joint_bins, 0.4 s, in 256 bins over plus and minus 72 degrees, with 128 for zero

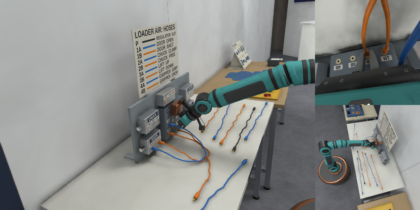R joints -20 7 107 -11 23 15, 812 254 59, 67 16 -73, -23 97 1, 13. Camera 63 1135 650, 66 -66 -36, -73 -68 -8

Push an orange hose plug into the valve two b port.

128 127 129 128 127 128 64
